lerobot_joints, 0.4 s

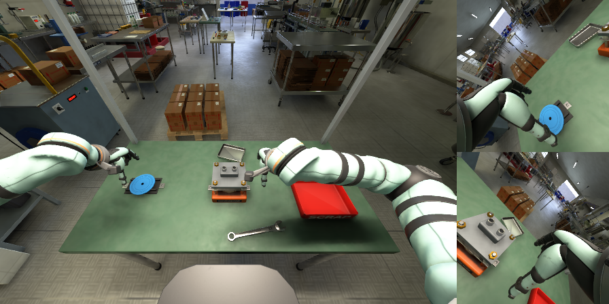R joints 61 48 -53 136 85 -130 129, 411 -104 206, 7 0 -100, 100 2 7, 61, tips 13 -11 103, 13 89 104, 5 37 62. L joints 22 83 -17 131 80 -83 77, 421 323 193, 0 0 -100, -100 0 0, 61, tips 13 11 103, 13 -89 104, 5 -36 63. Torso joints 290. Base. Head 0 42. Camera 117 1 599, 69 0 -73, 0 -100 0
{"right_j1.pos": 61.1, "right_j2.pos": 47.7, "right_j3.pos": -52.7, "right_j4.pos": 135.8, "right_j5.pos": 84.8, "right_j6.pos": -130.2, "right_j7.pos": 129.3, "right_grip.pos": 75, "right_thumb_x.pos": 12.8, "right_thumb_y.pos": -10.6, "right_thumb_z.pos": 103.2, "right_index_x.pos": 13.0, "right_index_y.pos": 88.8, "right_index_z.pos": 103.9, "right_middle_x.pos": 5.0, "right_middle_y.pos": 36.6, "right_middle_z.pos": 62.4, "left_j1.pos": 22.0, "left_j2.pos": 83.0, "left_j3.pos": -17.1, "left_j4.pos": 130.7, "left_j5.pos": 80.1, "left_j6.pos": -82.8, "left_j7.pos": 77.2, "left_grip.pos": 75, "left_thumb_x.pos": 12.8, "left_thumb_y.pos": 10.6, "left_thumb_z.pos": 103.2, "left_index_x.pos": 13.0, "left_index_y.pos": -88.9, "left_index_z.pos": 103.9, "left_middle_x.pos": 5.2, "left_middle_y.pos": -36.5, "left_middle_z.pos": 62.7, "t1.pos": 289.6, "forward.pos": 0.0, "left.pos": 0.0, "turn_left.pos": 0.0, "pan.pos": 0.0, "tilt.pos": 42.0}

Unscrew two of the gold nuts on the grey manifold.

{"right_j1.pos": 65.6, "right_j2.pos": 54.3, "right_j3.pos": -58.9, "right_j4.pos": 136.6, "right_j5.pos": 88.6, "right_j6.pos": -125.7, "right_j7.pos": 135.4, "right_grip.pos": 75, "right_thumb_x.pos": 12.6, "right_thumb_y.pos": -10.3, "right_thumb_z.pos": 103.3, "right_index_x.pos": 13.6, "right_index_y.pos": 89.0, "right_index_z.pos": 104.3, "right_middle_x.pos": 4.8, "right_middle_y.pos": 36.4, "right_middle_z.pos": 62.9, "left_j1.pos": 22.0, "left_j2.pos": 82.9, "left_j3.pos": -17.2, "left_j4.pos": 130.6, "left_j5.pos": 80.0, "left_j6.pos": -82.8, "left_j7.pos": 77.1, "left_grip.pos": 75, "left_thumb_x.pos": 12.7, "left_thumb_y.pos": 10.3, "left_thumb_z.pos": 103.3, "left_index_x.pos": 13.2, "left_index_y.pos": -89.1, "left_index_z.pos": 104.1, "left_middle_x.pos": 5.1, "left_middle_y.pos": -36.2, "left_middle_z.pos": 62.6, "t1.pos": 290.1, "forward.pos": 0.0, "left.pos": 0.0, "turn_left.pos": 0.0, "pan.pos": 0.0, "tilt.pos": 42.0}
